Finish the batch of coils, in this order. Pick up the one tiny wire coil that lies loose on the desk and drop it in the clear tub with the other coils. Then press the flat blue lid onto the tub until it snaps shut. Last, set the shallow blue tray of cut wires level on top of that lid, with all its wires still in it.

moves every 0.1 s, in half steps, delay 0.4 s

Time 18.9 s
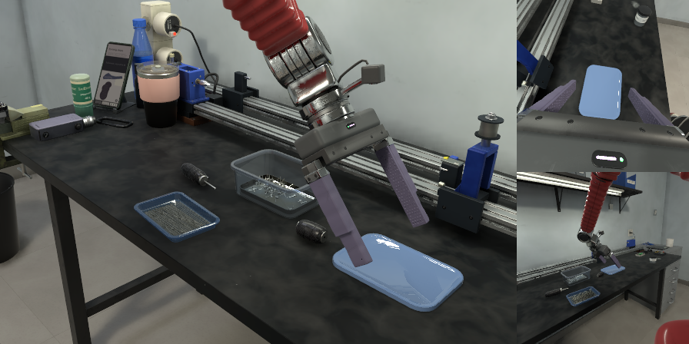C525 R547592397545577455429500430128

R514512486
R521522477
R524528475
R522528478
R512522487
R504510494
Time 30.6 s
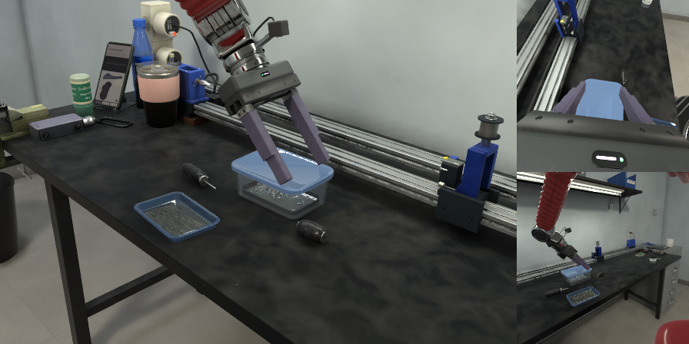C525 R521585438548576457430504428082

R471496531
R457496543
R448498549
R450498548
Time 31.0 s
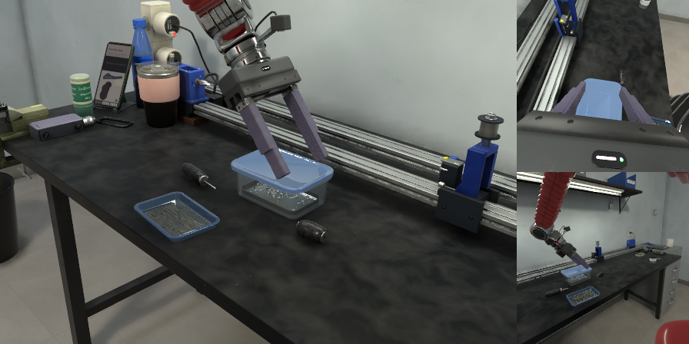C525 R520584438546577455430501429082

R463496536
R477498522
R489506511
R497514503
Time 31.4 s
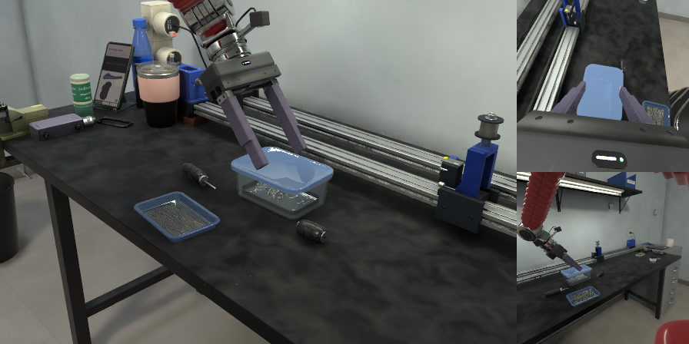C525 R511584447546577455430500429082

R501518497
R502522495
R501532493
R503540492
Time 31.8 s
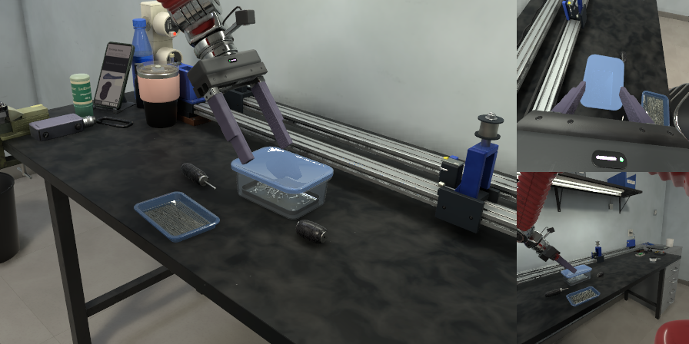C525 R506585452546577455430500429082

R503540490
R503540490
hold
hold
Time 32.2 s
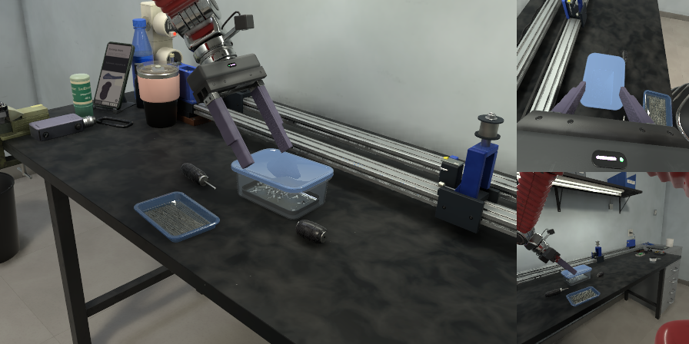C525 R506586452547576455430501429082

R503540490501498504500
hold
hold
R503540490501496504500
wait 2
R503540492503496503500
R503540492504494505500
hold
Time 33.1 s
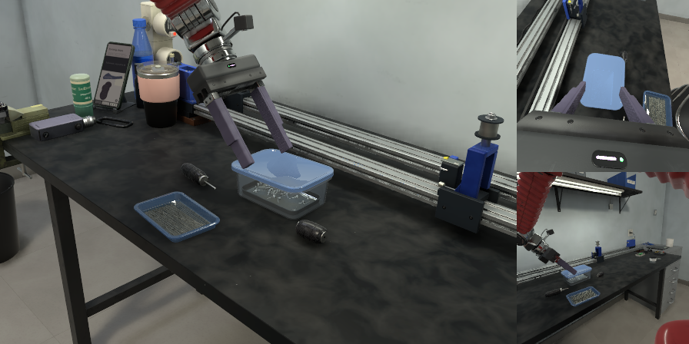C525 R506586452547575455430501428082

R503540492501494504500
hold
R503540492501494504500
hold
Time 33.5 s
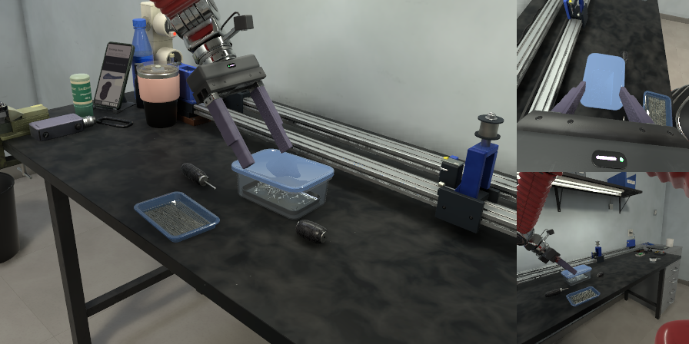C525 R506586452547576455431501428082

R503540490503492503500
hold
hold
R503540492502494506500
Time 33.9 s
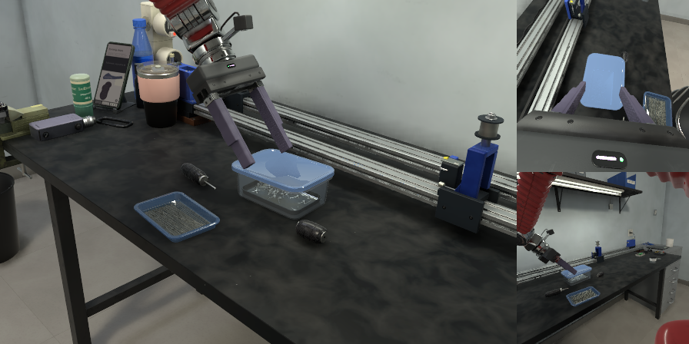C525 R506586452548576455431501427082

hold
R501540493501494504500
R501540493501492504500
hold
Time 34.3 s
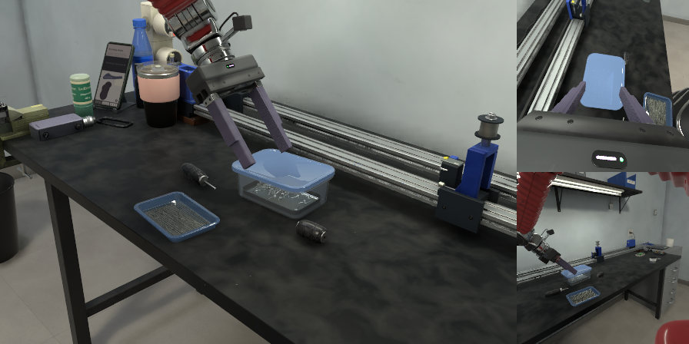C525 R506586452549575456433501426082

hold
R500520496502496506500
R500502500502498506500
R500490500
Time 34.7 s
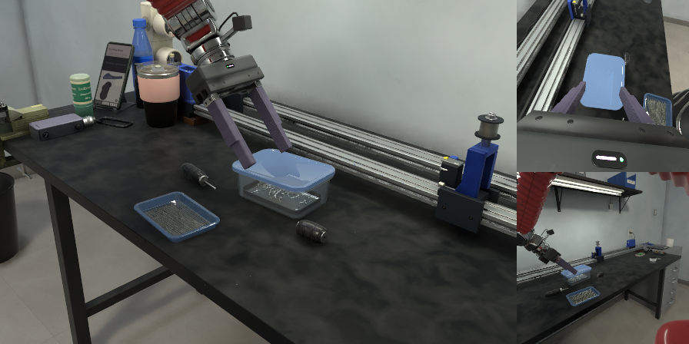C525 R507586452550575457434501425082

R500482500
R508484493
R516492485
R529496475
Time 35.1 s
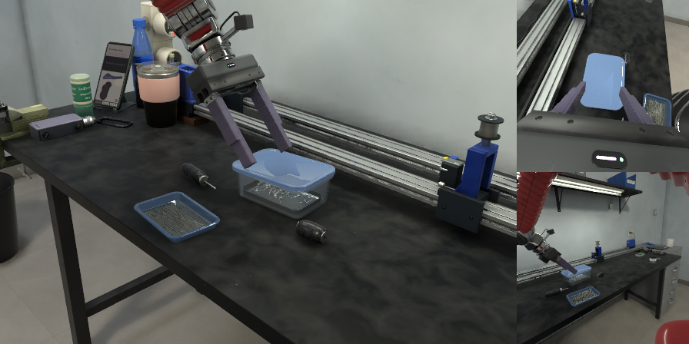C525 R506586452549576457434500425082

R536496471
R533496474
R522498480
R511504489498500501500
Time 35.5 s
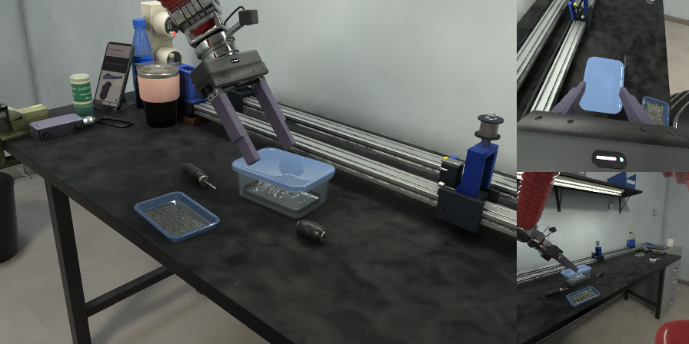C525 R508584451548577458435500424082

R502510495
R501518497
R503524497
R504534494
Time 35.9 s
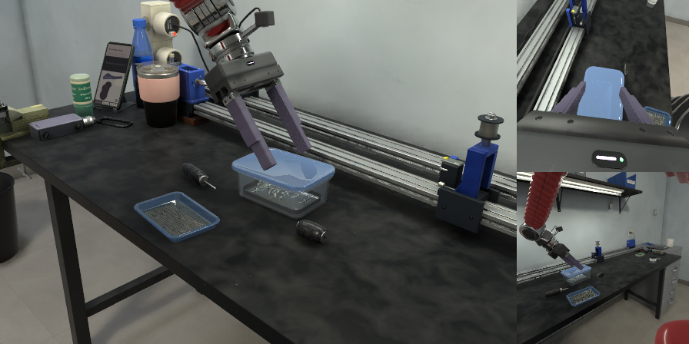C525 R514584445548577458435500424082

R505546491
R507548491
hold
hold
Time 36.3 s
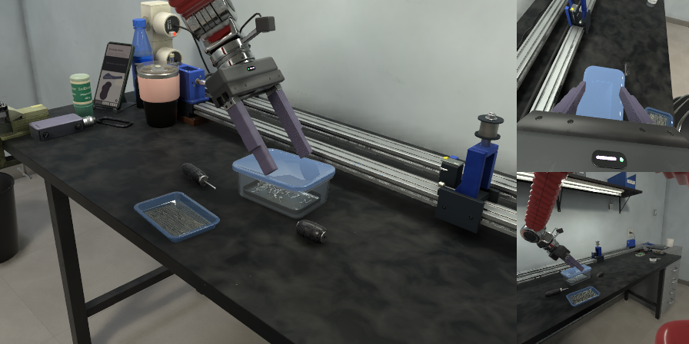C525 R515585445548577458434500424082

R502524495503500503500
R499502498
R500492500
R502486499
R507486495
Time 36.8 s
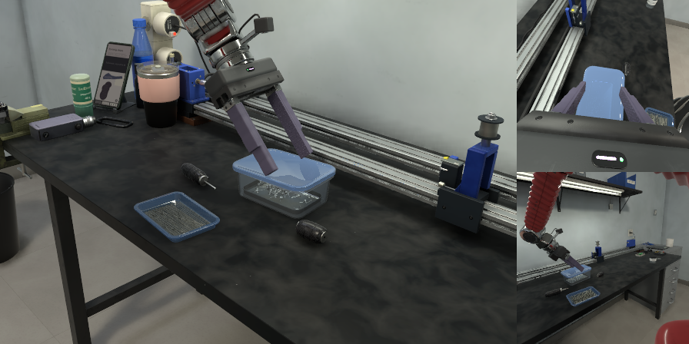C525 R515586445549576457434500424082

R512492487
R523496476
R529496471
R526496474
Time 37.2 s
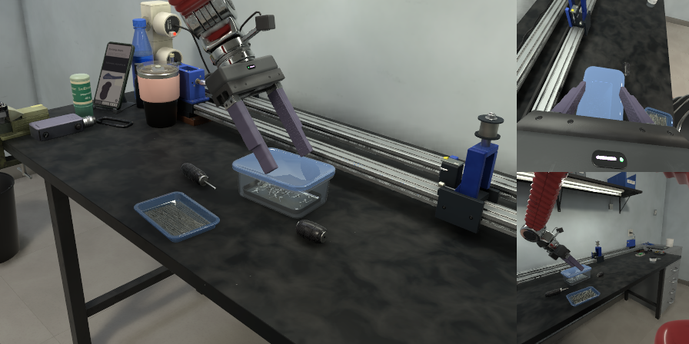C525 R515584445548577458434500424082

R519498482
R509502490
R503508497
R501514497
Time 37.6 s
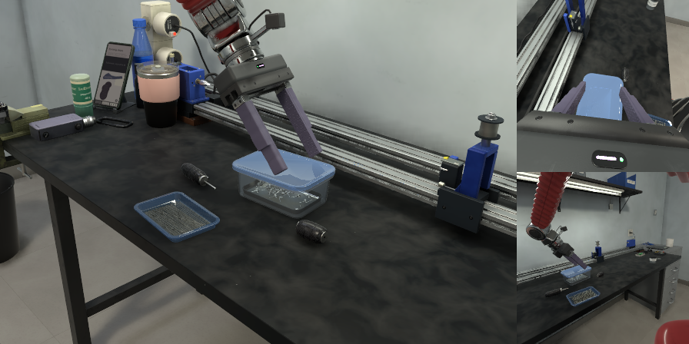C525 R519584441548577458435500424082

R501518497
R502526495
R503536492
R503536492
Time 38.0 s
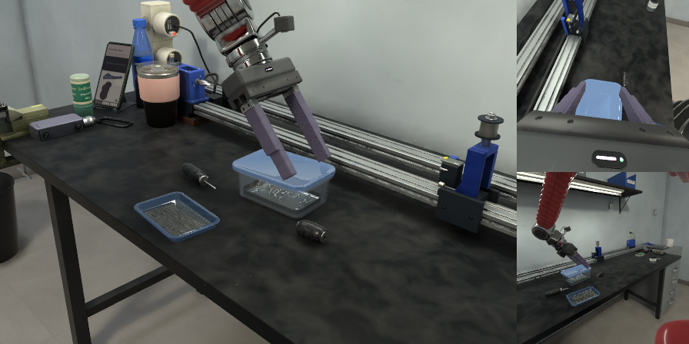C525 R521585438548577458435500424082

hold
hold
R506546487
R508554482
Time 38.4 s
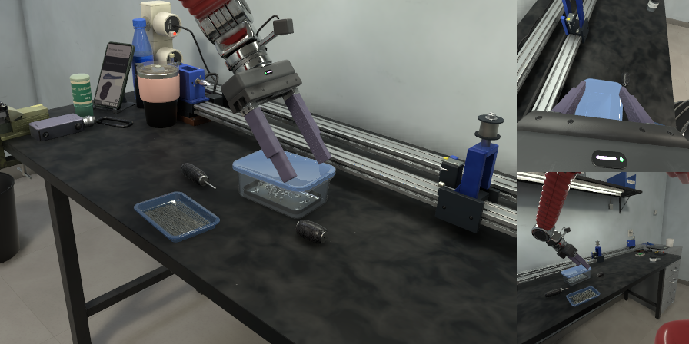C525 R522585438549576458435500424082

R511556478
R513556478
hold
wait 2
R509556479
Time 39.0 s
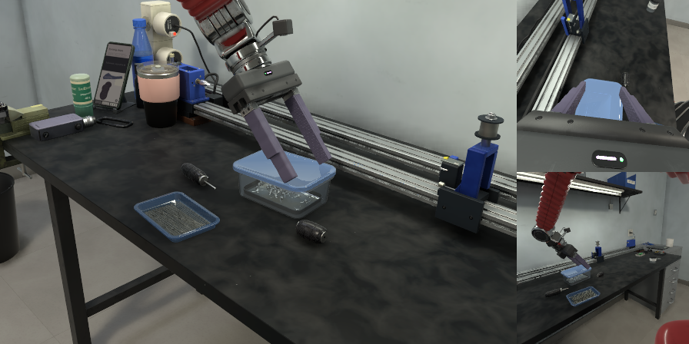C525 R522585438549576458435500424082

hold
R511556478
R512558476
hold
hold
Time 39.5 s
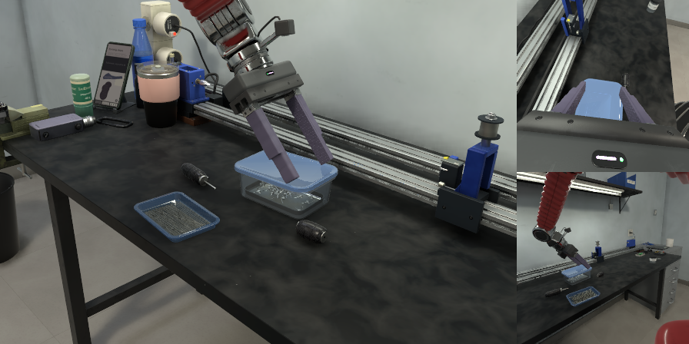C525 R522585438549576458435500424082

R504524490
R499500498
R496484500
R488472498500500500532
R461468494502504499500
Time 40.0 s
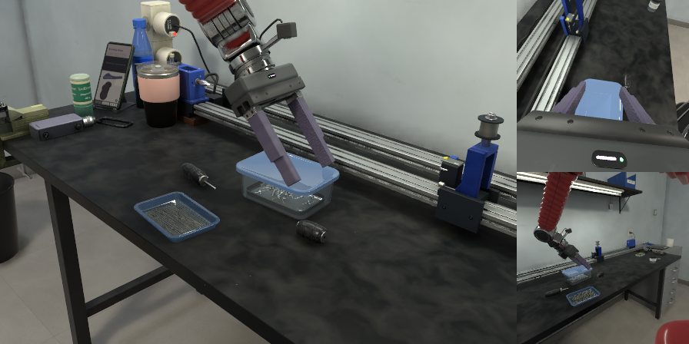C525 R523586437549576458435500424082

R427470490503506501500
R400476488501508502500
R386486485501510502500
R382492485501512502500
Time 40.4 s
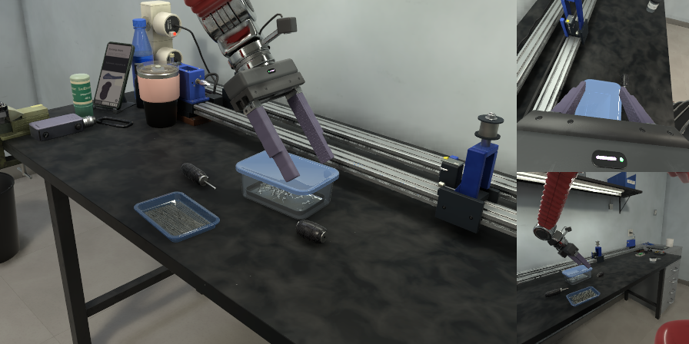C525 R522584437548577458435500424082

R381496483501512504500
R384512484501510504500
R388530485501510504500
R402548488499512503500
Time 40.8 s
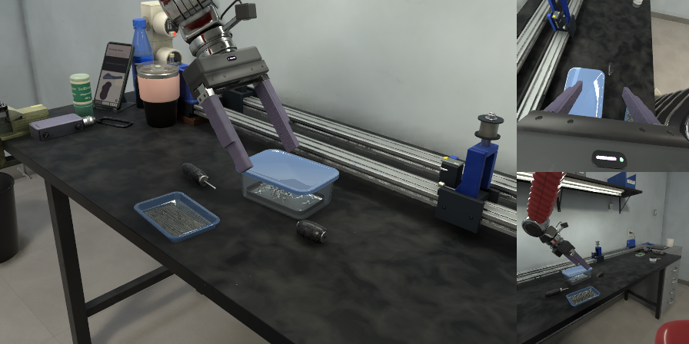C525 R504579435546577457431501428102

R421554491501510502500
R446548494501508502500
R467530494
R484514498
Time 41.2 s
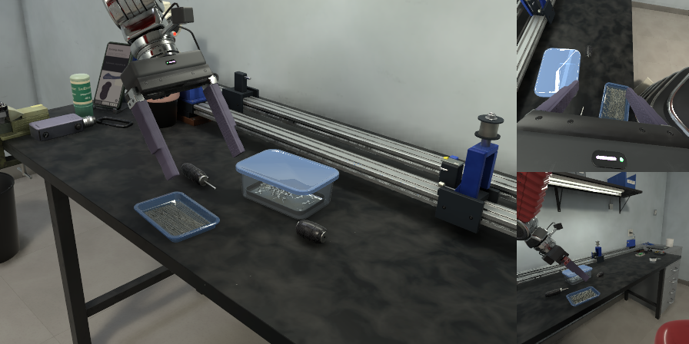C525 R480582432542578455426501433114

hold
hold
hold
hold
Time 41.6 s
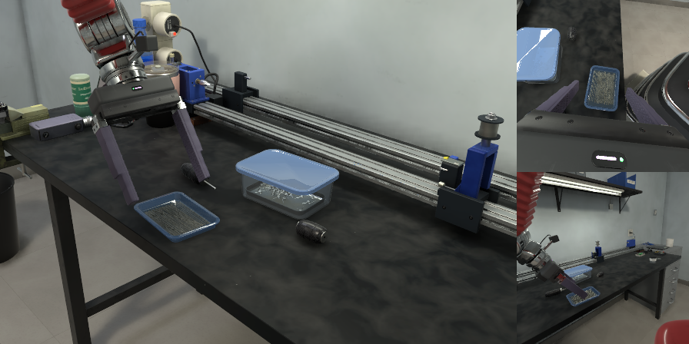C525 R468592431540579453423501437114

R506504493
R512512487
R519522482
R520526479
R517524483
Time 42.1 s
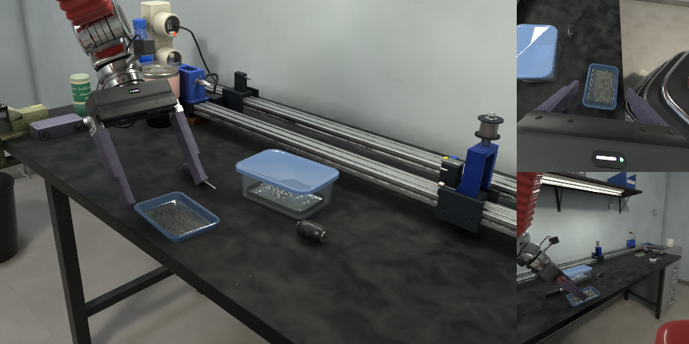C525 R467592431539579453422501437114

R510518487
R504510494
hold
R500498500
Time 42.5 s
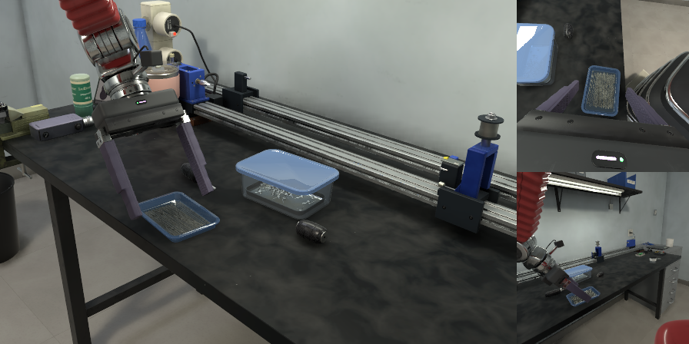C525 R470597428539579453422500437114

R500498500501500502460
R500498500501500502460
R500496500500500500460
hold
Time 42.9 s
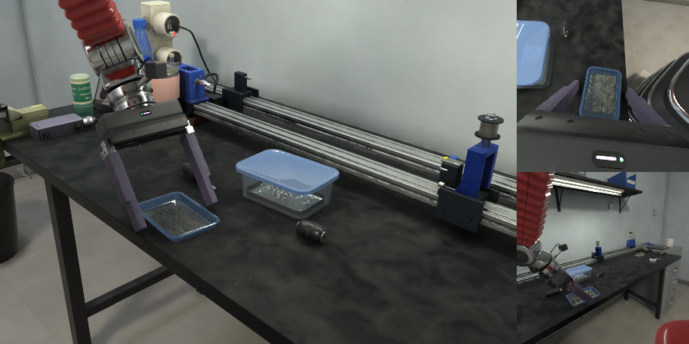C525 R471600426539579453422500437114

hold
hold
hold
hold
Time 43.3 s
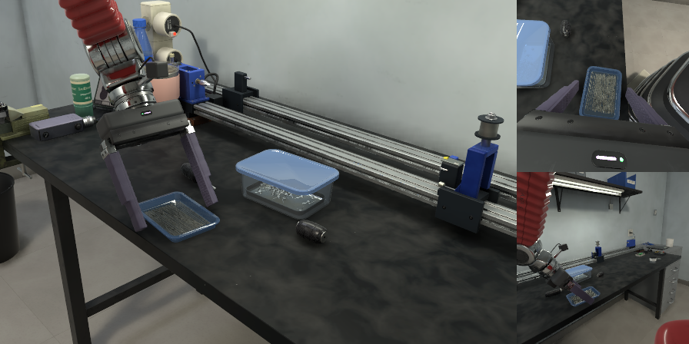C525 R471600426538579453422500437114

R500498500500500500460
R500498500500500500460
R500498500500500500460
R499498498500500500490
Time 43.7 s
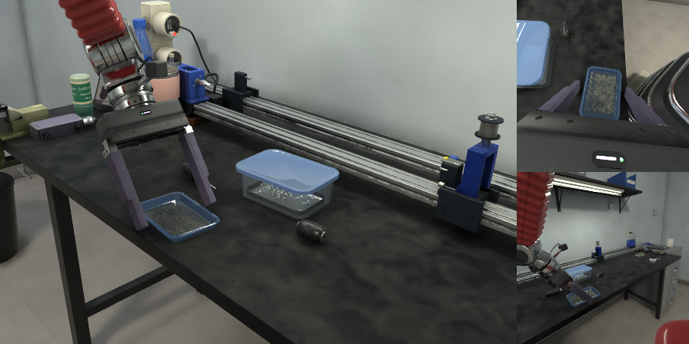C525 R471599426539579453422500437104

R499498498500500500490
R500498500500500500490
hold
hold
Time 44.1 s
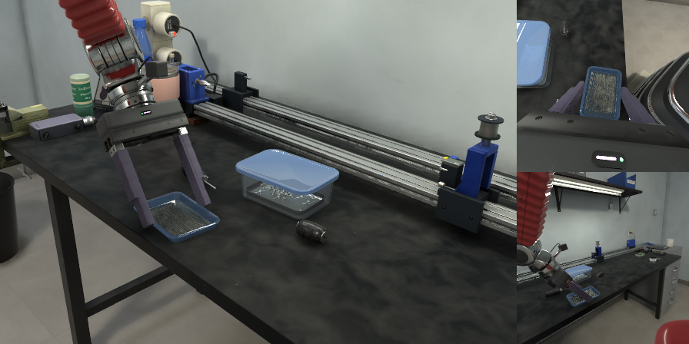C525 R471599426539579453422500437088

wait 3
R501486497
R502472499
R503446503500498500500
R510424509500496500500
R525414520500492500500
R544422534500490500500
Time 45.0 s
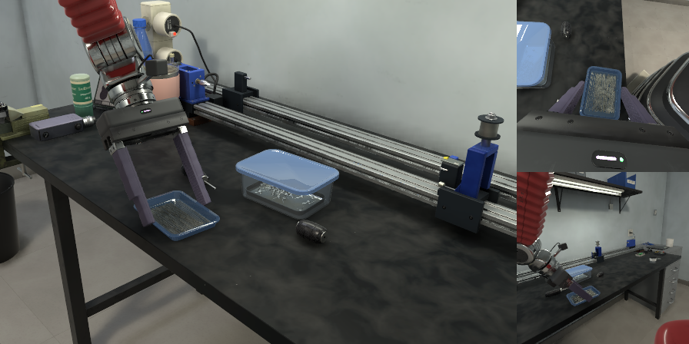C525 R472598426539579453422500437088

R565446549498488501500
R580470560499490498500
R585490567499490498500
R585500567501490497500
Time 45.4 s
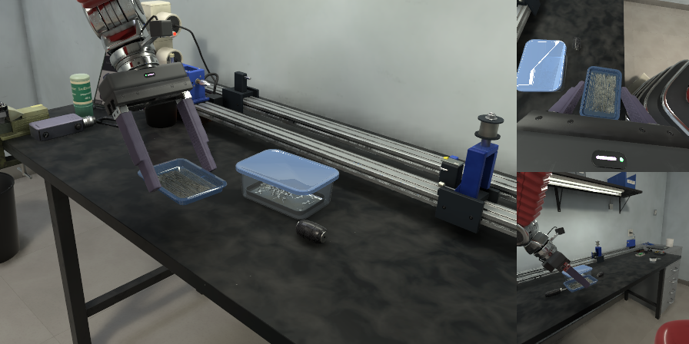C525 R475583429540579455425500434088

R582506564501490497500
R572508555501492497500
R551508540502492499500
R532508526502494499500
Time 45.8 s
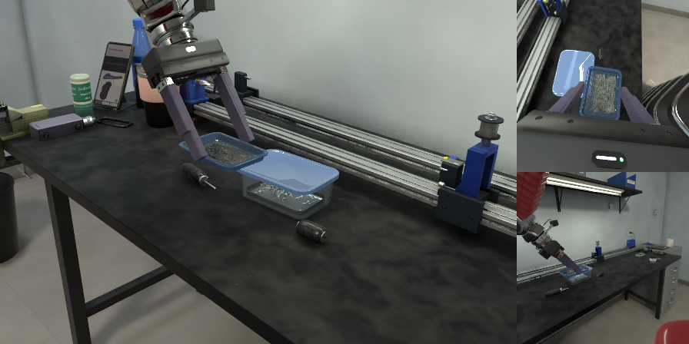C525 R491578442543579457430499429088

R515504511
hold
hold
hold
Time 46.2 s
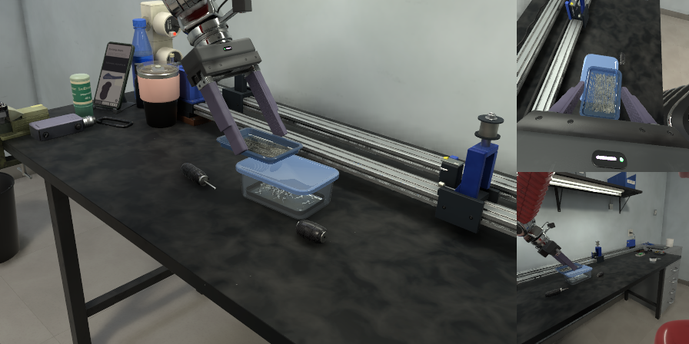C525 R504580452546579459434500425088

hold
R510500492
R521502483
R537506468
R545508462
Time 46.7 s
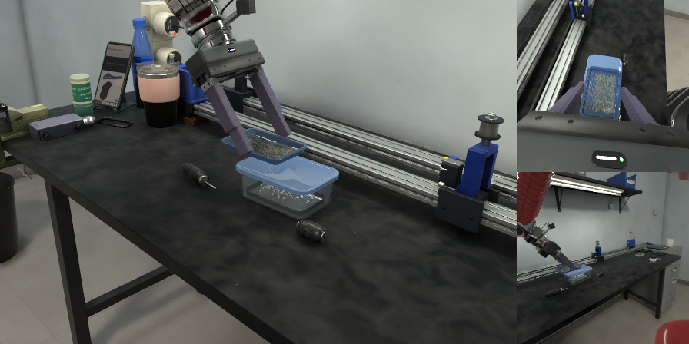C525 R506580453546579460434500425088

R540514467
R524516480
R511516489
R503510497
